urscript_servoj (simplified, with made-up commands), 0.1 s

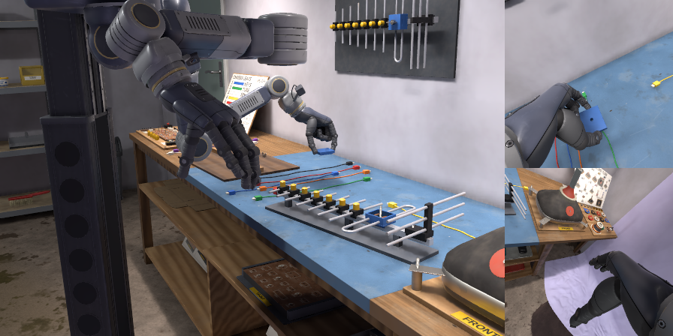R joints 5 88 86 124 -55 -104 -103, 291 -460 264, 0 0 -100, 94 -34 0, 96, tips 15 -12 123, 21 106 124, 4 106 125, -13 107 122, -28 104 102. L joints 60 14 -33 103 23 -75 10, 487 348 126, 17 -29 -94, -90 -44 -3, 31, tips 15 -14 124, 15 -74 125, 7 -46 63, -10 -42 56, -22 -42 51. Torso joints 581. Base. Camera 412 -1166 452, -9 96 -24, 100 9 -4
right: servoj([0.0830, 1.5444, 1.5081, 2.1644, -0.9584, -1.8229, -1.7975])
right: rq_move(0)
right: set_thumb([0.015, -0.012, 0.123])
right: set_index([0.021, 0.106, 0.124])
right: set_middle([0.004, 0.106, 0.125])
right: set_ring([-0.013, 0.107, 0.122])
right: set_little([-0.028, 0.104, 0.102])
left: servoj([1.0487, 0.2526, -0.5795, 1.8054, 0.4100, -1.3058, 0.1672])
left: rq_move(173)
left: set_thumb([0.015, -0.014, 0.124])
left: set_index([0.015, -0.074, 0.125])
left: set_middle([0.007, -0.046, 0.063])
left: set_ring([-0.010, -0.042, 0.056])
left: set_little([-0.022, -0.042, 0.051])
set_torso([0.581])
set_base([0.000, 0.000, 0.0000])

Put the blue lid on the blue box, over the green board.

left: servoj([0.9655, 0.2788, -0.6197, 1.7822, 0.4597, -1.3077, 0.1440])
left: rq_move(213)
left: set_thumb([0.016, -0.026, 0.123])
left: set_index([0.016, -0.062, 0.123])
left: set_ring([-0.011, -0.042, 0.057])
left: set_little([-0.021, -0.042, 0.050])
set_base([0.000, 0.000, -0.0002])
